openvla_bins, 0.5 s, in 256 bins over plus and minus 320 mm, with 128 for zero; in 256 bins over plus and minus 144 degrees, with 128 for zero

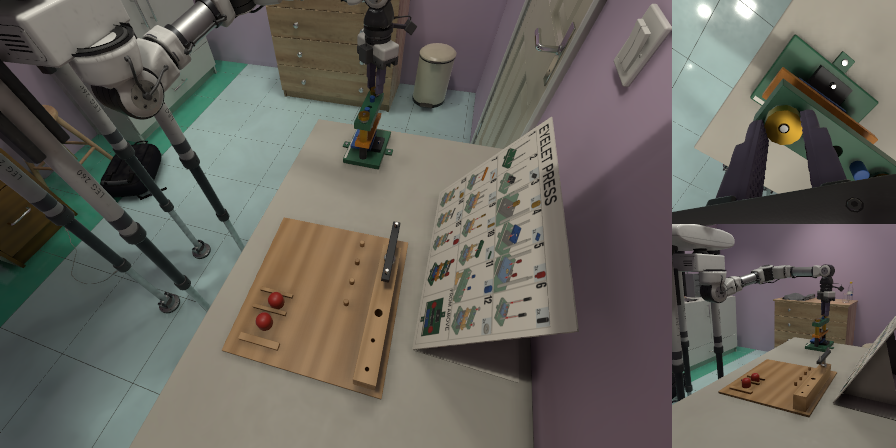R 107 -376 846, 5 59 81, 53 67 -52, 27. Base. Camera 639, -5 -59 -81

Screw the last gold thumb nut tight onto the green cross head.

128 128 128 131 160 172 37 128 128 128
